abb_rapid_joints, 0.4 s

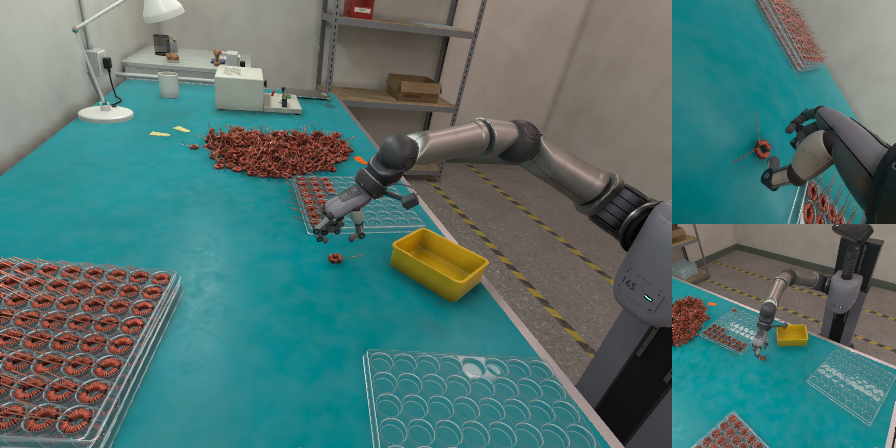R joints 119 22 46 53 -60 -49 18, 693 -153 42, 0 0 -100, 100 9 0, 26, tips 13 13 90, 13 66 91, 5 37 63, -8 34 56. Torso joints 493. Camera 861 469 449, -22 -84 -49, -98 19 11
MoveAbsJ [119.5,21.9,46.4,53.1,-60.4,-48.7,17.9], vmax, fine, tool0;
g_MoveTo 25.6;
Set_thumb [13.3,12.9,90.3];
Set_index [13.5,65.7,91.3];
Set_middle [5.4,36.6,62.5];
Set_ring [-8.1,33.6,55.6];
Set_torso [492.8];

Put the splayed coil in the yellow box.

MoveAbsJ [117.5,22.3,44.4,55.7,-61.5,-44.2,20.0], vmax, fine, tool0;
g_MoveTo 25.9;
Set_thumb [13.1,12.9,90.1];
Set_index [13.5,65.9,91.2];
Set_middle [4.6,36.6,62.6];
Set_ring [-8.1,33.6,54.9];
